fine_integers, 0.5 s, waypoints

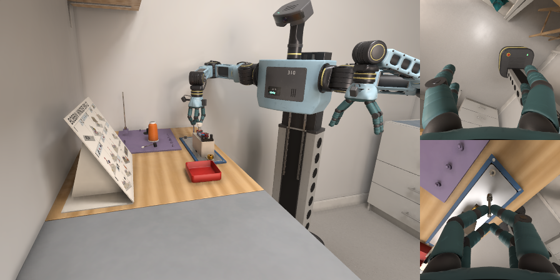R 315 -359 107, 0 0 -100, -96 -27 0, 0, tips 18 -9 130, 19 8 131, -19 5 130, -19 -6 130. L 285 359 220, 0 0 -100, 0 -100 0, 112, tips 19 66 131, 19 -66 131, -19 -66 131, -19 66 131. Base. Camera 1187 594 406, -68 -67 -29, -70 71 2
31473,-35912,10721,24974,-19015,20,42,1841,-909,13003,1857,753,13117,-1857,487,12996,-1857,-608,13015,28476,35912,21981,-31404,-13,26,11170,1857,6611,13104,1857,-6611,13102,-1857,-6611,13103,-1857,6612,13102,0,0,0

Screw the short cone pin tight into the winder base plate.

33624,-36681,10784,8107,-30349,2,0,1862,9,12597,1857,-901,12228,-1857,-892,12234,-1857,781,12252,28518,35943,21958,-31415,-12,22,11170,1857,6611,13104,1857,-6611,13103,-1857,-6611,13103,-1857,6615,13100,-2,4,0
